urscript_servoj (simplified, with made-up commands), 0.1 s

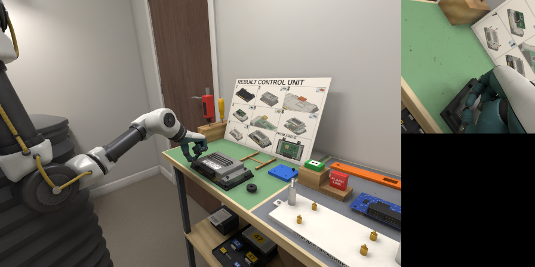R joints -2 6 107 -6 -62 3, 450 -295 30, 10 -18 -98, 99 -4 11, 0, tips 16 35 106, 19 55 108, 7 43 69, -10 41 60, -22 40 55. Torso joints 442. Base. Camera -78 -693 356, 78 54 -32, 55 -83 -9
servoj([-0.0419, 0.1011, 1.8667, -0.1111, -1.0779, 0.0495])
rq_move(255)
set_thumb([0.016, 0.035, 0.106])
set_index([0.019, 0.055, 0.108])
set_middle([0.007, 0.043, 0.069])
set_ring([-0.010, 0.041, 0.060])
set_little([-0.022, 0.040, 0.055])
set_torso([0.442])
set_base([0.000, 0.000, 0.0000])

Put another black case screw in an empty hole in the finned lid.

servoj([-0.0411, 0.0980, 1.8650, -0.1129, -1.0764, 0.0487])
rq_move(244)
set_thumb([0.016, 0.032, 0.106])
set_index([0.019, 0.058, 0.108])
set_little([-0.021, 0.040, 0.055])
set_base([0.000, 0.000, 0.0001])
